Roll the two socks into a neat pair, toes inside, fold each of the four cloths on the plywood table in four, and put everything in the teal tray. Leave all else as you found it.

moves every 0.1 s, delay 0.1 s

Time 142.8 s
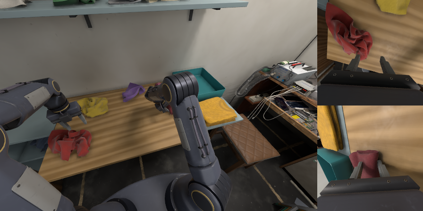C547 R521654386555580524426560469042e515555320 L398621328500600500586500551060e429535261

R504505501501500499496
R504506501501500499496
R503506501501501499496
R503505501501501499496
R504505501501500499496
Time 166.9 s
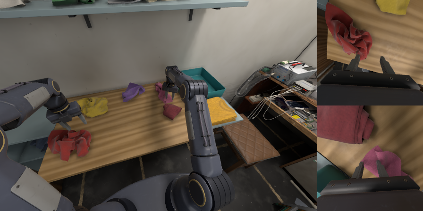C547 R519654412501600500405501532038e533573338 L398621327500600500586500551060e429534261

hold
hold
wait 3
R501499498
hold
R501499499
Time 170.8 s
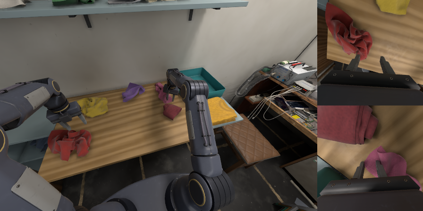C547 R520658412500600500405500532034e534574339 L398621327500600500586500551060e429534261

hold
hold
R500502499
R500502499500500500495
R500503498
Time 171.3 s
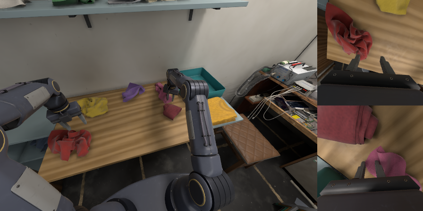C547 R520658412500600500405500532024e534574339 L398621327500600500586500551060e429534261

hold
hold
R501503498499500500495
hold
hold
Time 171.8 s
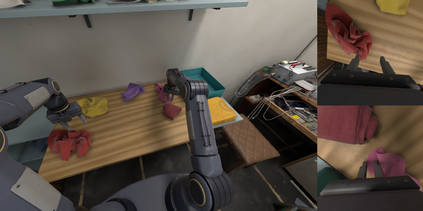C547 R520658412500600500405500532019e534574339 L398621327500600500586500551060e429534261

hold
R500502499500500500495
hold
R500503499
hold
R500503498500500500495
hold
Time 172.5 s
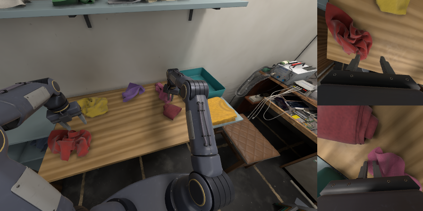C547 R520658412500600500405500532015e534574339 L398621327500600500586500551060e429534261

R500502499
hold
R500503498500500500497
hold
R500503498500500500503
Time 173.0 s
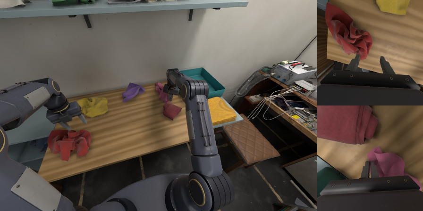C547 R520658412500600500405500532004e534574339 L398621327500600500586500551060e429534261

hold
R500502498499499500495
hold
R500503499500500500500
hold
hold
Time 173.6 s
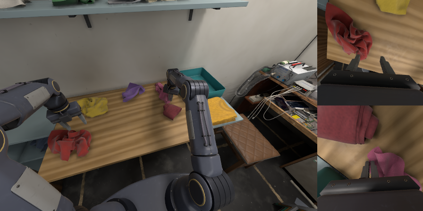C547 R520658412500600500405500532000e534574339 L398621327500600500586500551060e429534261

hold
hold
hold
R500502498
hold
R500503498
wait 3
R500497498
R500492498499500500517
R500488499
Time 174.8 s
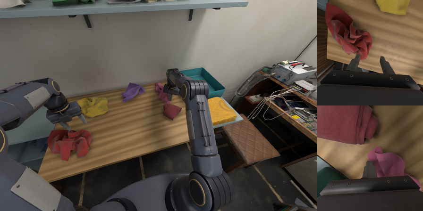C547 R520658412500600500405500532000e534574339 L398621327500600500586500551060e429534261

R500487499500499500535
R500487499
R501488499500500500540
R501489499500501500540
R500490499500500500540
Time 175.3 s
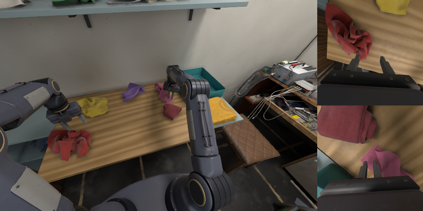C547 R520652412500600500405500531023e535572337 L398621327500600500586500551060e429534261

R500491499500500500532
R500492499
hold
hold
R501499499
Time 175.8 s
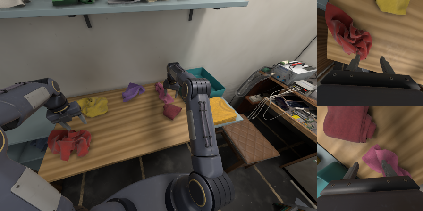C547 R520648412500600500405500531070e535571337 L398621327500600500586500551060e429534261

hold
R501499499500501500497
R501499501500507500500
R502500502500513500500
R502501502500516500500
R502501502500517500493
R502501502500517500500
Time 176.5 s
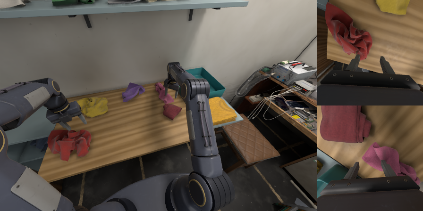C547 R521648413500600499413501549061e534572338 L398621327500600500586500551060e429534261

R502501501500517500497
R503501501501518500500
R502501501501518500497
R501502501500517500500
R501503501500517500496
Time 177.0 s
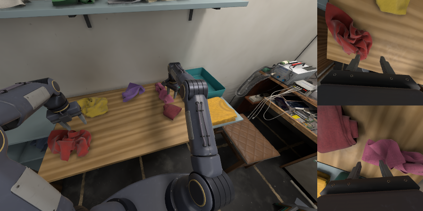C547 R522649414500600500431500572054e533573338 L398621327500600500586500551060e429534261

R501503501500517500500
R501503500500517501497
R501503500500517500500
R501503500500516500500
R500504499501511500500
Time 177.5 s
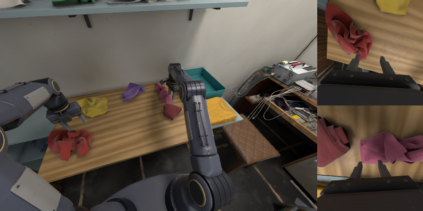C547 R523651415500600499459501591047e532575339 L398621327500600500586500551060e429534261

R500505499501507500500
R500507498500505500500
R500509499500505500500
R501510499500505500500
R500509499500504500500
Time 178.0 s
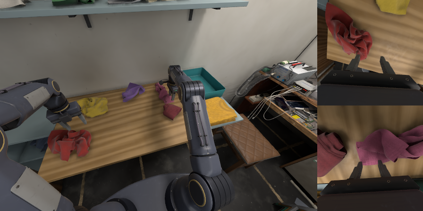C547 R523655415500600500471500596047e531576339 L398621327500600500586500551060e429534261

R500505499
R500501499500501500500
hold
hold
R500500499
R500501499
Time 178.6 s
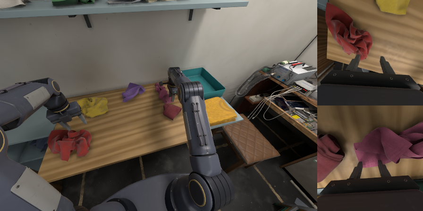C547 R523657415500600499475501597047e531577340 L398621327500600500586500551060e429534261

R500502499
R500503499
R500503499
hold
R500503499
hold
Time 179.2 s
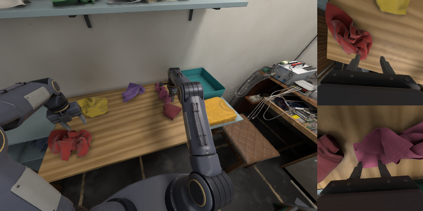C547 R522658415500600500474500597047e531577340 L398621327500600500586500551060e429534261

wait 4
R500503499500500500493
hold
hold
R500502499500500500504
R500502499500500500506
hold
R501503498500500500504
hold
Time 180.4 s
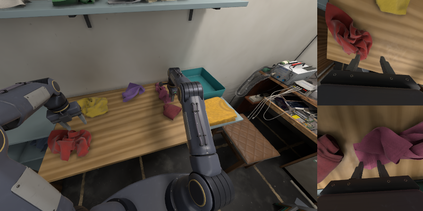C547 R522658415500600500475500597040e531577340 L398621327500600500586500551060e429534261

hold
R500502499
R500502499500500500504
hold
R500503498500500500490
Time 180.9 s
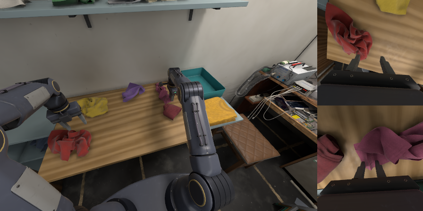C547 R522658415500600500475500597029e531577340 L398621327500600500586500551060e429534261

R501503498500500500490
R501503499500500500503
hold
R500503499499500500497
hold
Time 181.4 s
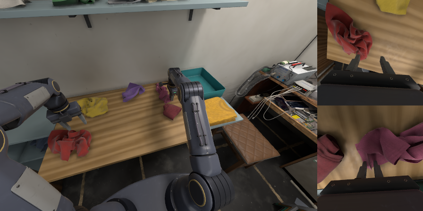C547 R522658415500600500474500597021e531577340 L398621327500600500586500551060e429534261

R501502498500500500500
R501503498
hold
hold
R500502499500500500494
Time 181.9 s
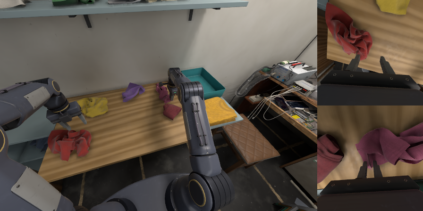C547 R523658415500600500474500597017e531577340 L398621327500600500586500551060e429534261

hold
R500503498
hold
R500503498499500500496
hold
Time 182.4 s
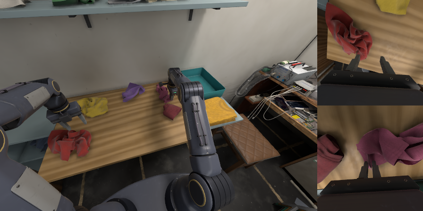C547 R522658415500600500475500597007e531577340 L398621327500600500586500551060e429534261

hold
hold
R500502499500500500495
hold
R500503499
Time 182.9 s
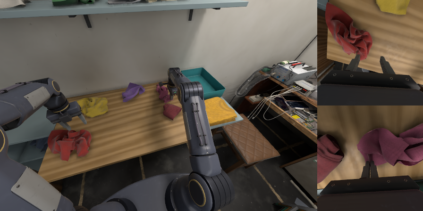C547 R522658415500600500475500597002e531577340 L398621327500600500586500551060e429534261

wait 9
R499487497
R497472495
R494462494
R492464492
R491464491
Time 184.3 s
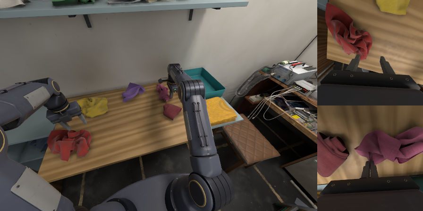C547 R521647413500600500475500597002e531571336 L398621327500600500586500551060e429534261

R490466490
R488467489
R486469488
R483470486
R479470484
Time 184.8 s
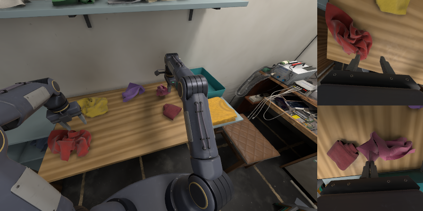C547 R515631409500600500475500597002e529564332 L398621327500600500586500551060e429534261

R476471483
R475473482
R475472481
R475472480
R477472480
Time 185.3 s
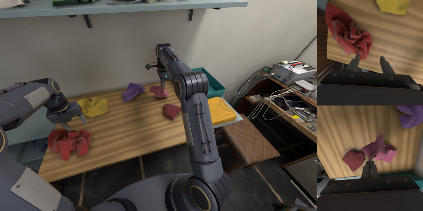C547 R501615399500600500475500597002e524555323 L398621327500600500586500551060e429534261

R479472479
R480472479501500502500
R482472479501500504500
R483472478500500505500
R484471477500500505500
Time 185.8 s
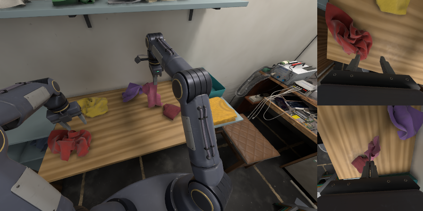C547 R491600388496600501475498597002e523548315 L398621327500600500586500551060e429534261

R484470476501500505500
R485472475501500505500
R486472475501500505500
R487472475501500505500
R488471475500500505500
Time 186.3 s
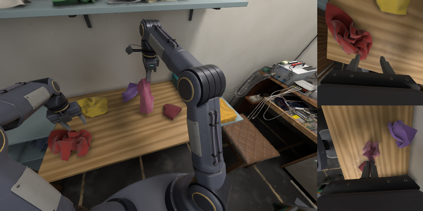C547 R483587377488599502475495597002e525542307 L398621327500600500586500551060e429534261

R489470474500500505500
R490471475500500507500
R491470474499499510500
R492470474499499512500
R493471474498500512500
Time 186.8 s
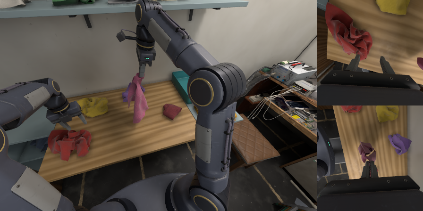C547 R477571364476597502475492597002e531537299 L398621327500600500586500551060e429534261

R494470474498500513500
R496472476499500512500
R498482484
hold
hold
